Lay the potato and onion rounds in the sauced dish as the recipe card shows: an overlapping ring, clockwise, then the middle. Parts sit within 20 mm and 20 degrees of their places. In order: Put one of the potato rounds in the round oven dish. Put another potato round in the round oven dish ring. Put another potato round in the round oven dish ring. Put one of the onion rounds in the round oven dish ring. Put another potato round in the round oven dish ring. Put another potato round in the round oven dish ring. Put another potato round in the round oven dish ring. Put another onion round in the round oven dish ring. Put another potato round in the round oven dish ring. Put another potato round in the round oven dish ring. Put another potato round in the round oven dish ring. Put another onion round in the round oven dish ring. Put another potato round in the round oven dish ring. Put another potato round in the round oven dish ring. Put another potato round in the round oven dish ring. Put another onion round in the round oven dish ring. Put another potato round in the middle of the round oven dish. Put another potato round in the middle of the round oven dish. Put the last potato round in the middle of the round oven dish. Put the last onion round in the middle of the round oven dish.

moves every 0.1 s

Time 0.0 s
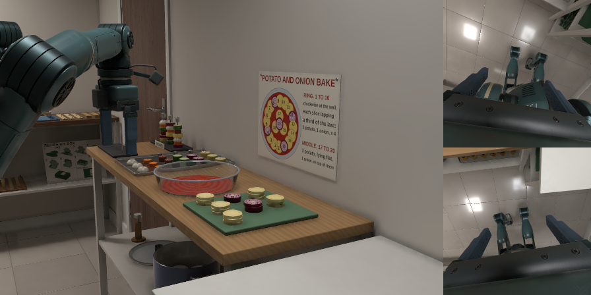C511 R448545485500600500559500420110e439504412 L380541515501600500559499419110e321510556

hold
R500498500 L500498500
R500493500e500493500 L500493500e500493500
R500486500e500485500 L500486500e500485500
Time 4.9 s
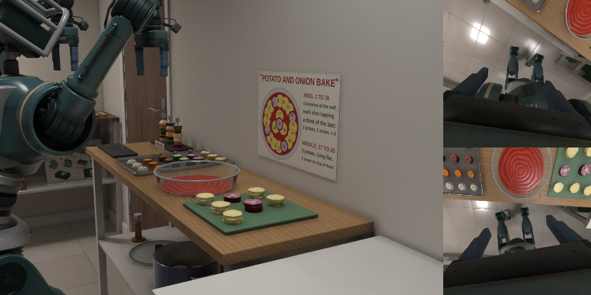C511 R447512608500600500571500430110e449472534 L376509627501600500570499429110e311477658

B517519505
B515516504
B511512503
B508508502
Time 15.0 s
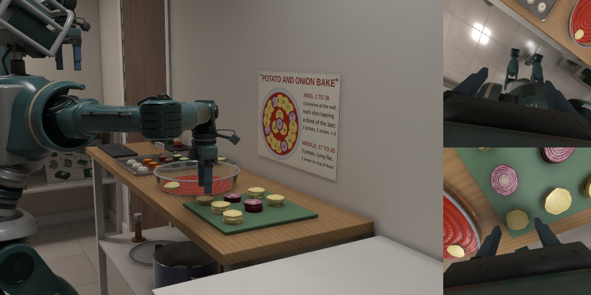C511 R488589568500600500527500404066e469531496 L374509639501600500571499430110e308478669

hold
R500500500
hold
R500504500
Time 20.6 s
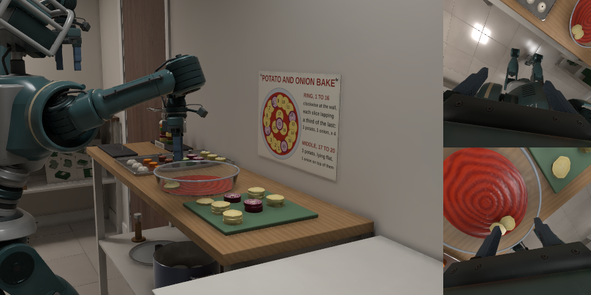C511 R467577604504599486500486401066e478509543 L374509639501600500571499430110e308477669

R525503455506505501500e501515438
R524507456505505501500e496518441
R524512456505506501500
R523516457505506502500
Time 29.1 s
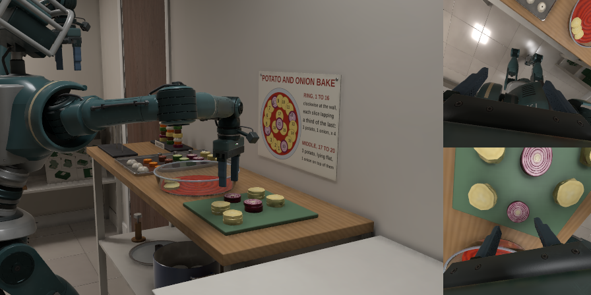C511 R506588577500600500456500410066e476525509 L374509639501600500571499430110e308477669

R507505491
R502501498500501500500
hold
hold
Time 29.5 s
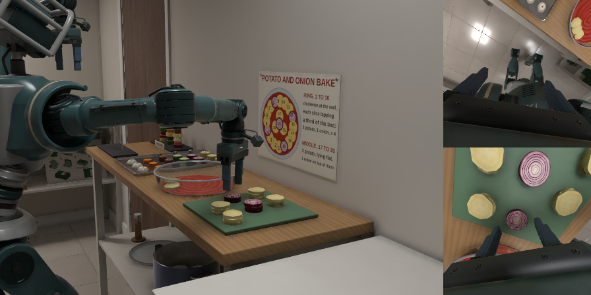C511 R508589575500600500456500410066e476526507 L374509639501600500571499430110e308477669

R499508501
R499515501
R500517501
R500515501500500499500
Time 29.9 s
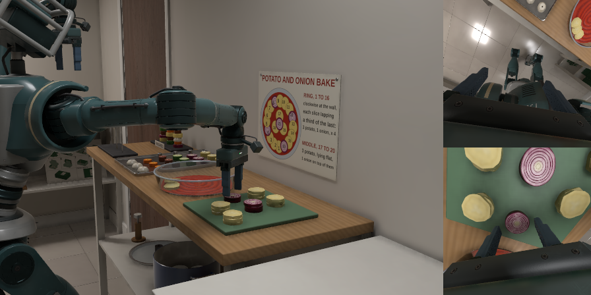C511 R508594575500600500456500410066e476527508 L374509639501600500571499430110e308477669

R499509501
hold
hold
R500499500500500500479
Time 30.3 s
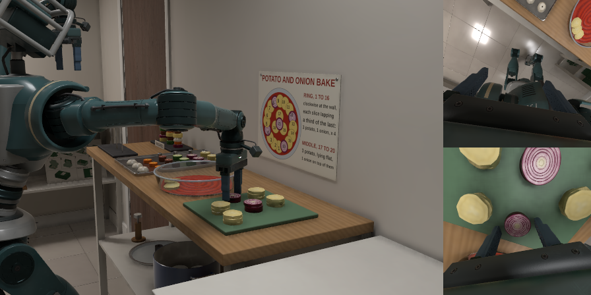C511 R507597576500600500456500410066e476528508 L374509639501600500571499430110e308477669

hold
hold
hold
hold
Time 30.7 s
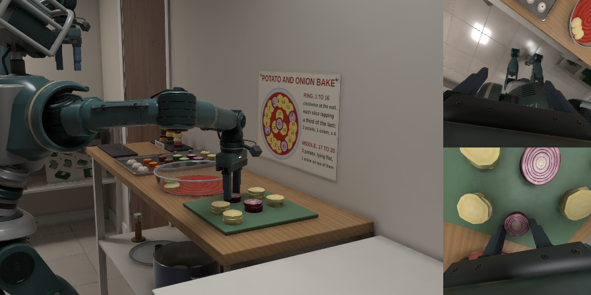C511 R507597576500600500456500410048e476528508 L374509639501600500571499430110e308477669

hold
hold
hold
R500492500
R499482502
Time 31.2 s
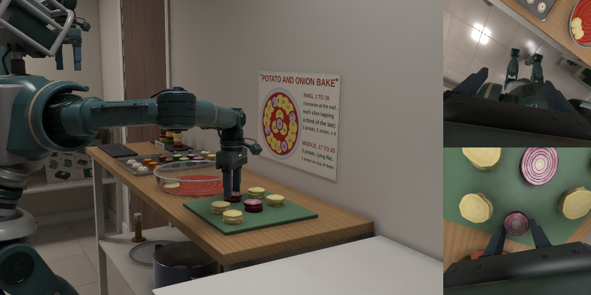C511 R507594576500600500456500410047e476527508 L374509639501600500571499430110e308477669

R493473512
R485470522498501501500e504484515
R478479531496503502500
R474490538496505502500
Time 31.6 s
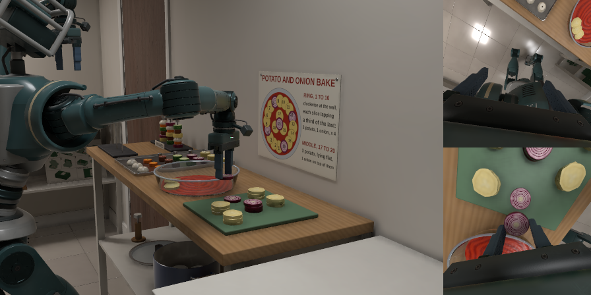C511 R500584586499600496453496412047e478522515 L374509639501600500571499430110e308477669

R473498540496505503500
R472499541495505503500
R472499540495505502500e504490545
R472499541496505502500e501491545
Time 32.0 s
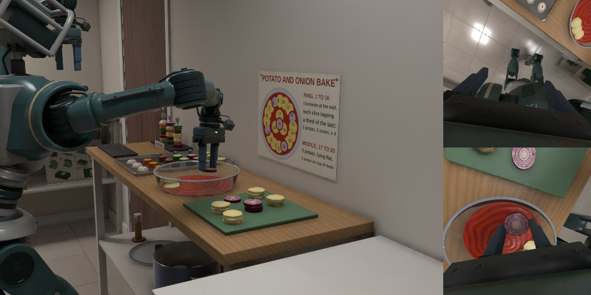C511 R487583604495599489447488416047e481518534 L374509639501600500571499430110e309477669

R472499541496505502500e498493546
R473499540496505502500e496496546
R473498540496505501500e493497547
R472499540495504501500e489498547
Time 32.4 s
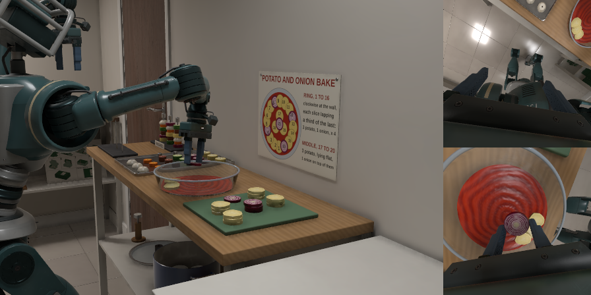C511 R474583622491598482441480422047e478515555 L374509639501600500571499430110e308477669

R472499540496504502500
R474499539497504501500
R480499530498502501500
R486499520
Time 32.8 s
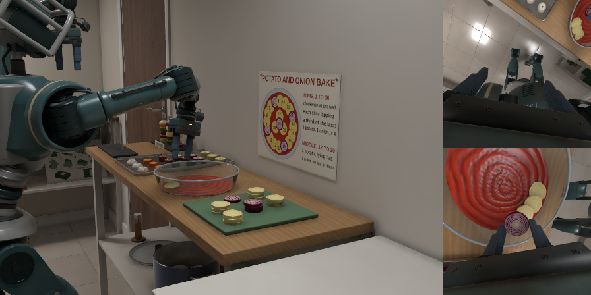C511 R464582636488597478438476425047e472517574 L374509639501600500571499430110e309477669

R494500509500500500500
R499500502
hold
hold
hold
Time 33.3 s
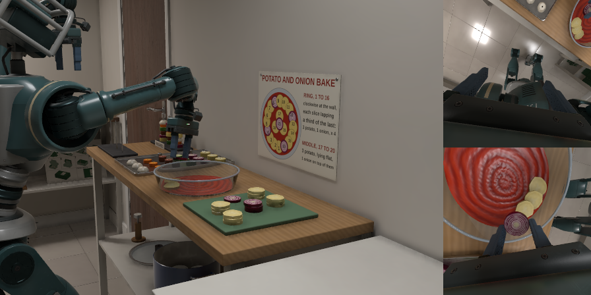C511 R463582638488597478438476426047e471517576 L374509639501600500571499430110e308477669

R500508499
R499518498
R499528497
R499532497501500500500
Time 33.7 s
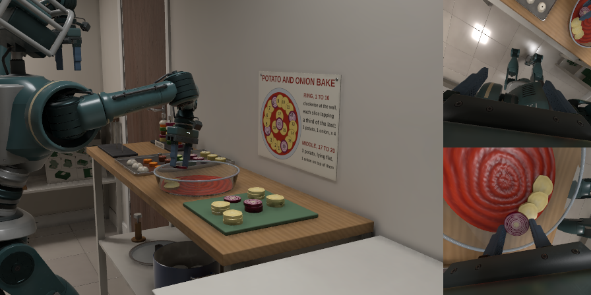C511 R462590637488597478438476425047e472520576 L374509639501600500571499430110e308477669

R498526498
R499516498500500500510
R500507499
hold
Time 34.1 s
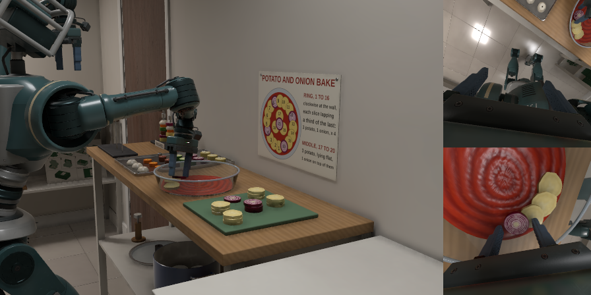C511 R462598637488597478438476425057e472524576 L374509639501600500571499430110e308477669

hold
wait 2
R501490501
R504480500500501499509e499487497
R514473491501501499500e503482487
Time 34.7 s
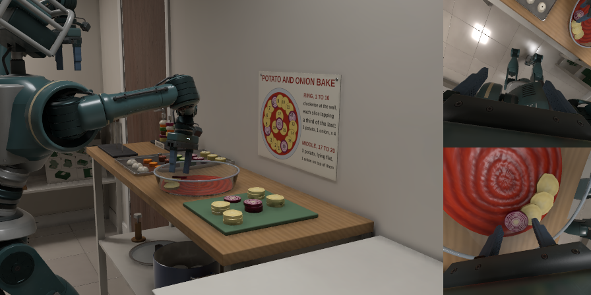C511 R463593637489597479437476426057e472522576 L374509639501600500571499430110e308477669

R525471481502501499500
R533478473503502498500
R537488469503503497500
R538495466503504497500
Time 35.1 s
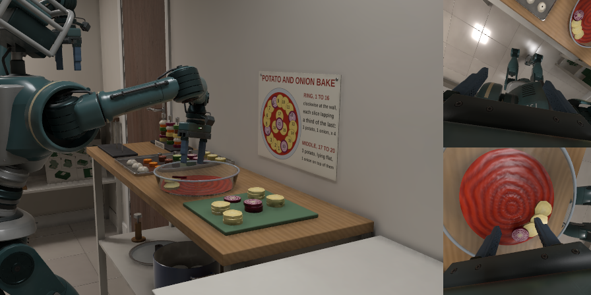C511 R477584626491598483434482427066e477516561 L374509639501600500571499430110e309478669

R538498466504504497500
R539500465504504497500
R539501465504504497500e504500463
R538502466504504497500
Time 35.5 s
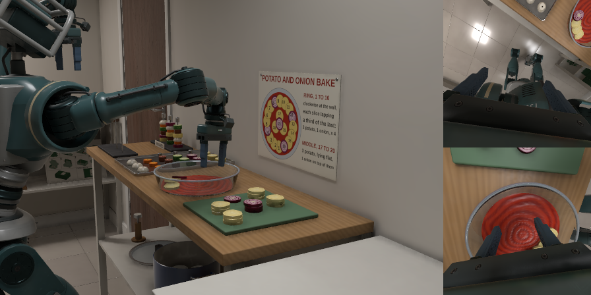C511 R494584611495599490429489430066e480517544 L374509639501600500571499430110e308478669

R538502466504504497500
R538503466504504497500
R538504465504503497500
R538505466503503498500
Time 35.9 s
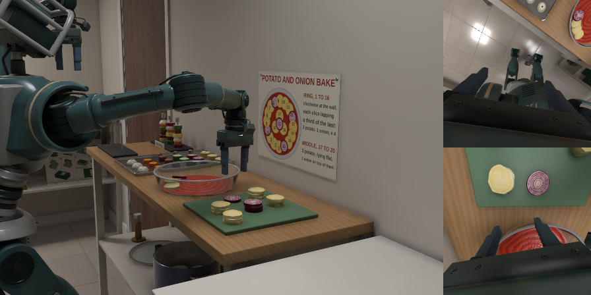C511 R511585596498600497425497434066e481520530 L374509639501600500571499430110e308478669

R537506468503503498500
R529505474502502498500
R518504482
R509502492
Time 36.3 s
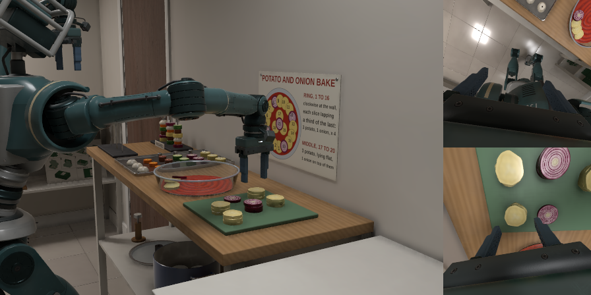C511 R524587584500600500423500436066e480523524 L374509639501600500571499430110e308478669

hold
hold
hold
R500508500e501499503
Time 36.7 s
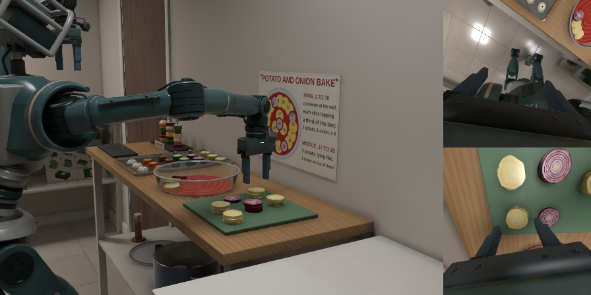C511 R525587584500600500423500436066e480523524 L374509639501600500571499430110e308477669

R500515500
R501517500
R501516499
R500509500
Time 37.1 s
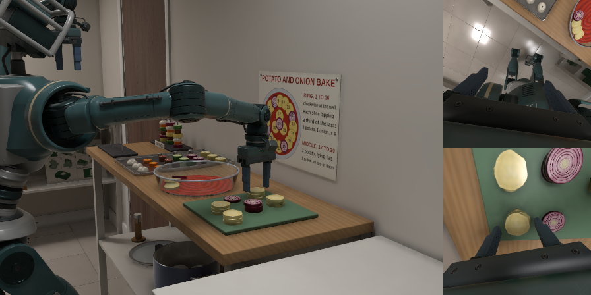C511 R525594584500600500423500436066e481525525 L374509639501600500571499430110e308477669

R500502500
hold
R500500500500500500479
hold
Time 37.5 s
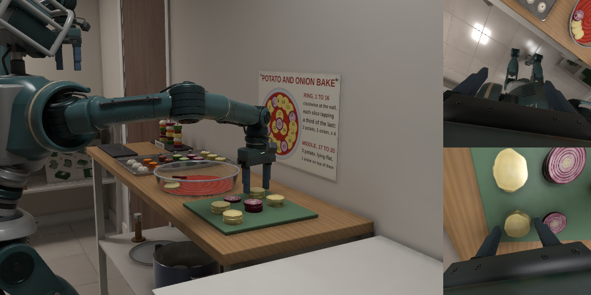C511 R525595584500600500423500436064e481525525 L374509639501600500571499430110e308477669

hold
hold
hold
hold
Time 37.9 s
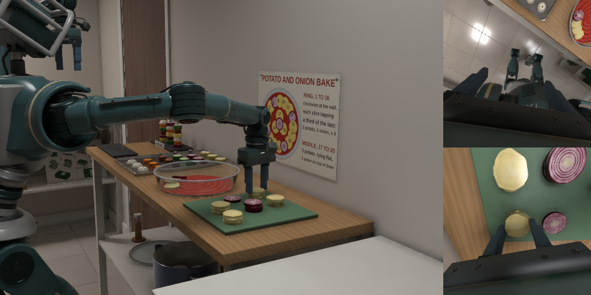C511 R525595584500600500423500436047e481525525 L374509639501600500571499430110e308477669

hold
hold
R499491501
R497483504
R487478515499501501500
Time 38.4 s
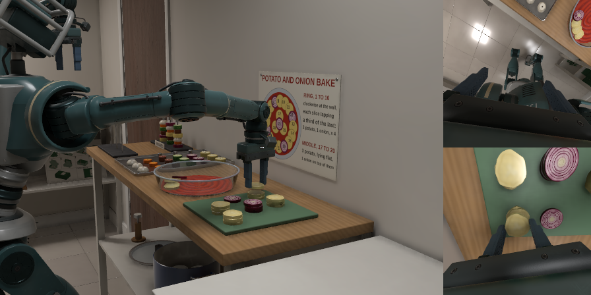C511 R524590585500600500423500436047e481524525 L374509639501600500571499430110e308477669

R477478527498502502500
R471484533498503503500
R468491536497504504500e501490526
R466497537497504504500e501491531
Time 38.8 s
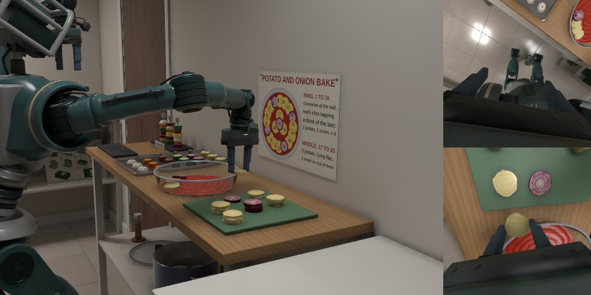C511 R510584600495600496420494440047e481520533 L374509639501600500571499430110e308477669

R466499537497504504500
R466499537496504504500
R467499537496504504500
R467499537497505504500
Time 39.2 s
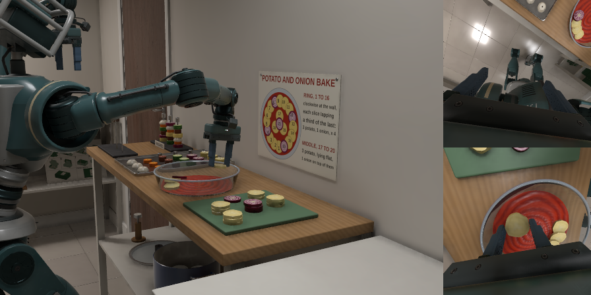C511 R495584616489599491417486446047e480518548 L374509639501600500571499430110e309477669

R467499537497505504500
R467499537497504504500e491499539
R467499537497504503500e488498539
R467498537497504503500
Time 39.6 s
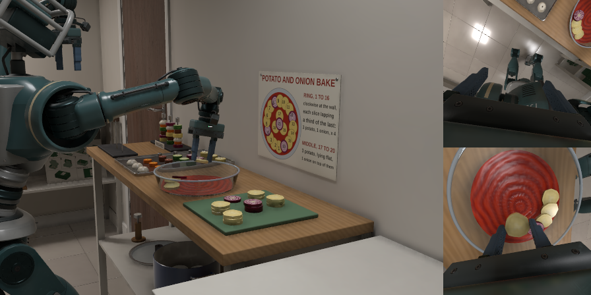C511 R482583631484598487415479452047e476518565 L374509639501600500571499430110e309478669

R468498535497503503500
R476498527
R484499518
R492500509500501500500
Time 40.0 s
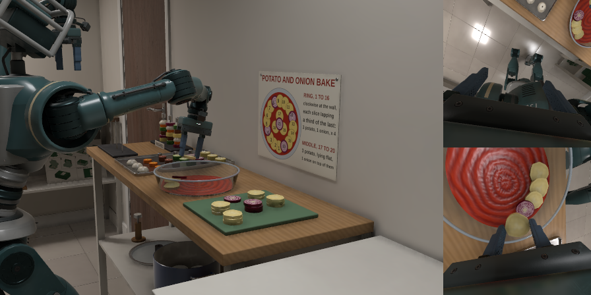C511 R470582643481597484414475455047e470519578 L374509639501600500571499430110e309478669

hold
hold
hold
hold
R500508500
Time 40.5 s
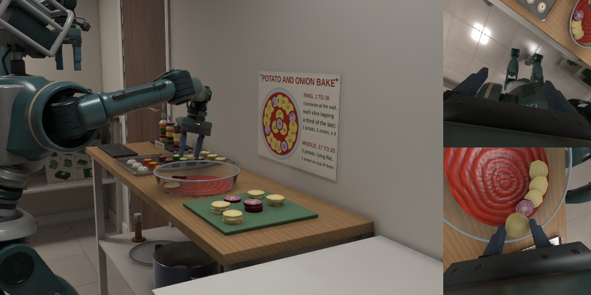C511 R470583643480597484414476456047e470519578 L374509639501600500571499430110e309478669

R499517499
R497528497
R496533497
R498527498
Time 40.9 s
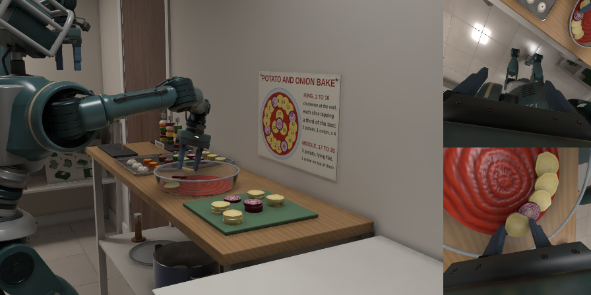C511 R469595642480597484414475456047e471524578 L374509639501600500571499430110e308478669

R499516498500499499510
R499507499
R499502500501500500500
R500500500
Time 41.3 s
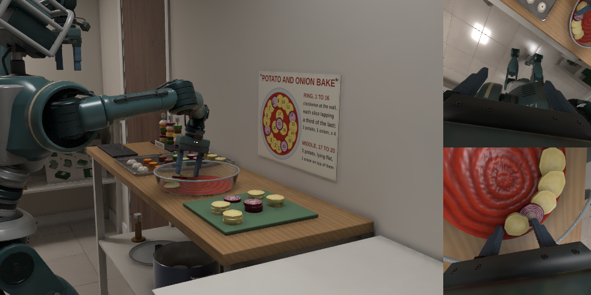C511 R468598642481597485414476455057e472526578 L374509639501600500571499430110e308478669

hold
hold
R501489501
R504478500500500500509
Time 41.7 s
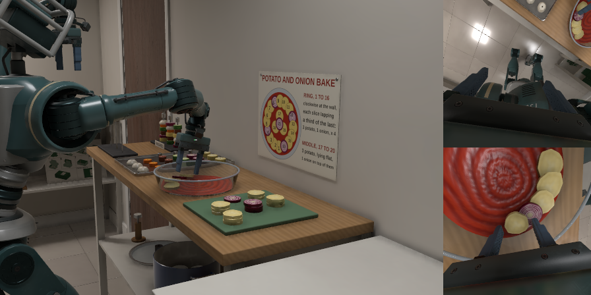C511 R469595642481597485414476455057e472525578 L374509639501600500571499430110e308478669

R512469493500501499500
R521466483500502498500e505478481
R528472473501503497500
R533483466502504496500
